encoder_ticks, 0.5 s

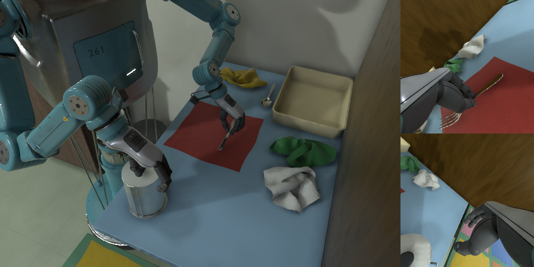R joints 41 21 -22 113 28 -100 18, 511 -172 1033, 0 0 -100, 96 26 0, 49, tips 15 15 124, 21 79 125, 4 79 125. L joints 39 51 -72 118 9 -79 90, 414 237 838, 0 0 -100, -95 -32 0, 2, tips 16 -37 124, 21 -53 126, 5 -53 125. Torso joints 366. Base. Camera 889 -395 1582, -50 51 -70, 71 70 0
2510,2285,1796,3337,2365,914,2253,49,15,15,124,21,79,125,4,79,125,2487,2623,1223,3388,2156,1144,3071,2,16,-37,124,21,-53,126,5,-53,125,366,0,0,2048

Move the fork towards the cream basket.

2510,2285,1796,3337,2365,914,2253,49,16,15,124,21,79,125,4,79,125,2467,2608,1221,3351,2133,1159,3091,0,18,-55,117,20,-40,120,5,-47,123,366,0,0,2048
